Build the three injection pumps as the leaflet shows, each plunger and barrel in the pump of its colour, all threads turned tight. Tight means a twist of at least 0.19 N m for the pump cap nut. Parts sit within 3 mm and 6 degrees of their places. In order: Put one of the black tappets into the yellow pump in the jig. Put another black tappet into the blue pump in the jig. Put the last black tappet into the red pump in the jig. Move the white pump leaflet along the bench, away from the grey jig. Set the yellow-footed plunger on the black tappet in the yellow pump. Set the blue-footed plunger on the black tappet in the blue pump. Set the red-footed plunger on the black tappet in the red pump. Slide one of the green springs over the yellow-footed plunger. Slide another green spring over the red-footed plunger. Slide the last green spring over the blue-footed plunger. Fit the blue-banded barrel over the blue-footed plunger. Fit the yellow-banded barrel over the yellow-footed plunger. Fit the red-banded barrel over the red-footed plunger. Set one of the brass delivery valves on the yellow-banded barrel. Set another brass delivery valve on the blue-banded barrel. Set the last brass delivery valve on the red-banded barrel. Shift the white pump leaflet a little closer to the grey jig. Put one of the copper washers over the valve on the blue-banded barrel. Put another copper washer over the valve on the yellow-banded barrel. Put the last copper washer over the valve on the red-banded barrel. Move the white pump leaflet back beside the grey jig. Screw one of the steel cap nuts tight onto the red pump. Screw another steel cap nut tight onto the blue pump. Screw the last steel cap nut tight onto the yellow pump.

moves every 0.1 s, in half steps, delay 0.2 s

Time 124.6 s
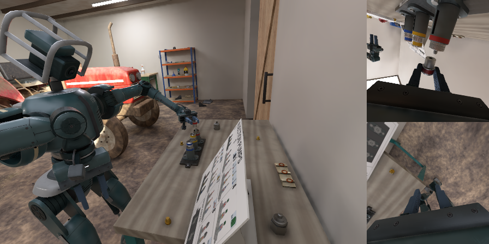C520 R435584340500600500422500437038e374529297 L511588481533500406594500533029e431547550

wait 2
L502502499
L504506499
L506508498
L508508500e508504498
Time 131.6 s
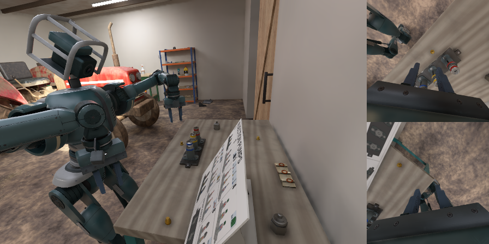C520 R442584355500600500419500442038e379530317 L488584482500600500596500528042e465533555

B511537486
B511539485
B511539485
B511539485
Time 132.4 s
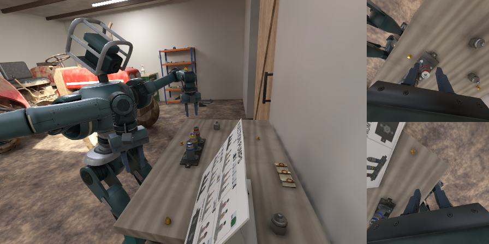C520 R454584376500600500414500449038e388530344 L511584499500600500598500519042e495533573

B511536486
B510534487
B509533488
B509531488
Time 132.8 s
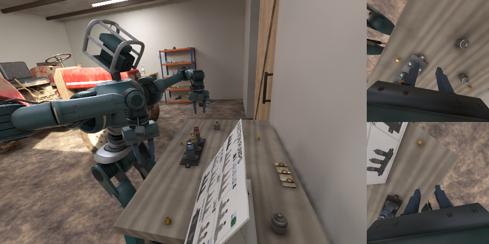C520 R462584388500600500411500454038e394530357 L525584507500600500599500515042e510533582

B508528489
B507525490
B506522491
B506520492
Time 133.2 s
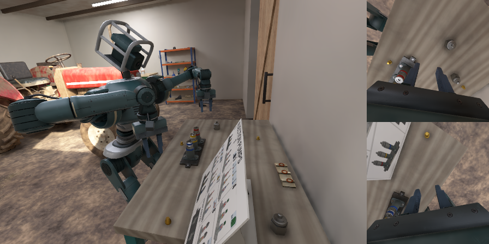C520 R467584395500600500410500456038e398530367 L533584512500600500599500512042e522533588

B505517494
B504513495
B503509496
B501506497
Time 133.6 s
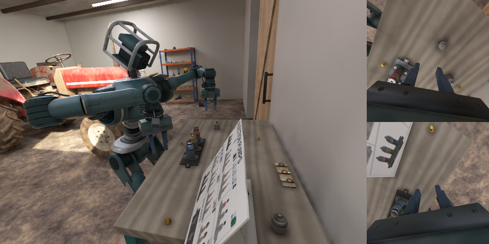C520 R471584400500600500409500458038e401530373 L540584516500600500600500509042e529533591

hold
hold
hold
hold
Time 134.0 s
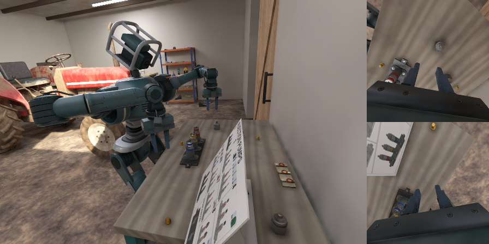C520 R471584401500600500409500459038e401530375 L541584517500600500600500509042e531533592

hold
L485500492500494500495
L465502478500488500500
L444504463500480500500
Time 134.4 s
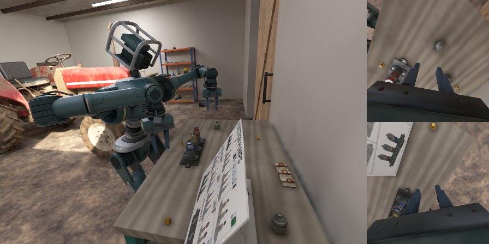C520 R471584401500600500409500459038e401530375 L540584516500600500599500511038e531533591

L428506456500474500500
L418510450501470502500
L413514447501468502500e524464427
L413518447501468502500e522464415
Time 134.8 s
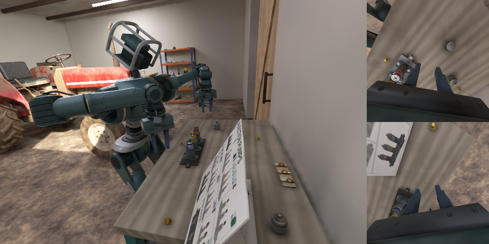C520 R471584401500600500409500459038e401530375 L525586507500600500596499528037e536528581

L415522447500468500500e520466405
L417528448498468501500e516474400
L418534450499468502500e508476392
L425542452501468502500e504488387
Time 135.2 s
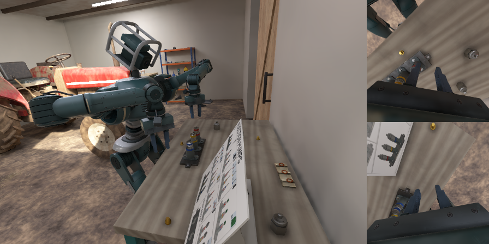C520 R471584401500600500409500459038e401530375 L509590496501600501588499547037e540521561

L430554455501468502500e499502384
L444568463498468501500e497518399
L460576476498470501500e498530418
L478564487501480502500e500532446
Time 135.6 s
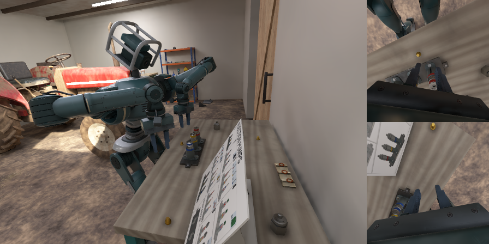C520 R471584401500600500409500459038e401530375 L493600486500600501575499566037e540521537

L492548494501488502500
L499526498
hold
hold
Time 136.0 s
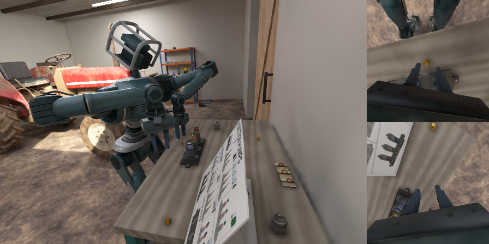C520 R471584401500600500409500459038e401530375 L489613483500600501565500576037e541526529

hold
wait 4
L501510498
L502522493498500499500
L502528493
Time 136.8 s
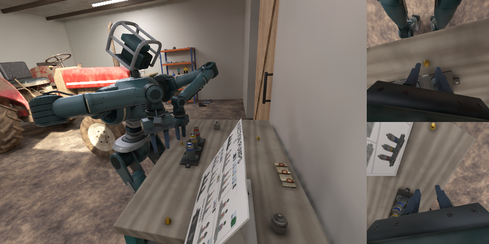C520 R471584401500600500409500459038e401530375 L490614483500600500566500576037e541527529

L501528496
L499524498
L500520500
L500512500
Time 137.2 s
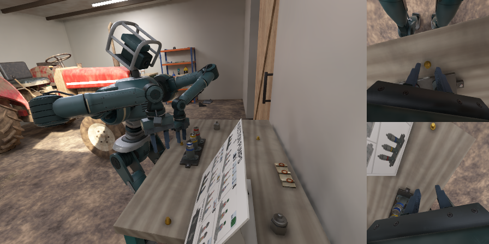C520 R471584401500600500409500459038e401530375 L490620482500600499566500576037e541531526

hold
hold
L500500500500500500472
hold
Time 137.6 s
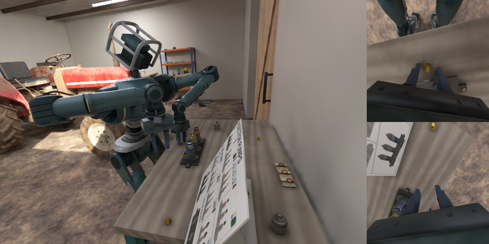C520 R471584401500600500409500459038e401530375 L490621482500600499566500575037e541532526

hold
hold
hold
hold
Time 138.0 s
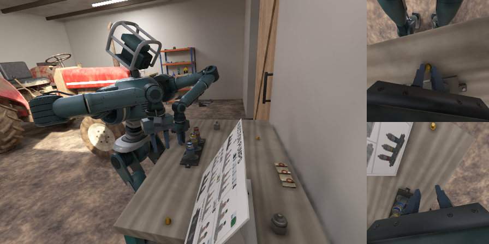C520 R471584401500600500409500459038e401530375 L490621482500600499566500575012e541532526

R501500498 L500496500
R502500483 L500480500
R503502464 L501460498
R506508438 L505434495
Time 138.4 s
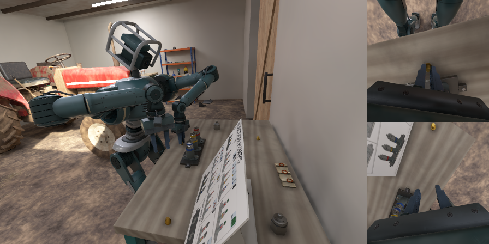C520 R472584398500600500409500459038e401530375 L490618482500600499566500576012e541531526

R508512417 L509414489e492446531
R509518406 L519406478e488444530
R509524404 L528408467e489456528
R509532404 L539416454
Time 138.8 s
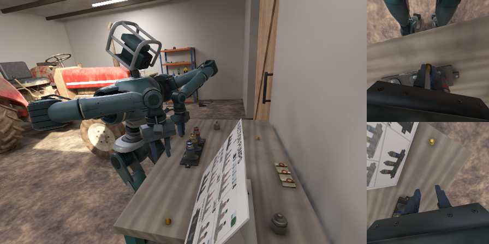C520 R473587381500600500409500459038e399533374 L493600479500600499566500575012e540521532

R510540408 L546430442
R510552416 L552458434499500498500
R508564425 L554486433
R505574443e522512496 L537516455
